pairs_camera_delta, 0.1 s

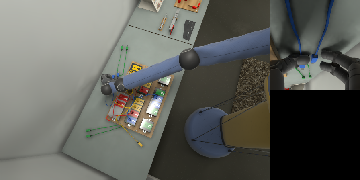R -175 -94 1248, 0 -34 94, -98 -20 -7, 24, tips 0 -24 158, 15 23 160, -15 23 160. Base. Camera 2005, -5 -32 -95

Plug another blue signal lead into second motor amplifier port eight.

position x=+1 y=-2 z=+1 grip=+1 thumb thumb_x=+0 thumb_y=-1 thumb_z=+0 index index_x=+0 index_y=+0 index_z=+0 middle middle_x=+0 middle_y=+1 middle_z=+0 | base forward=+0 left=+0 turn_left=+0.0
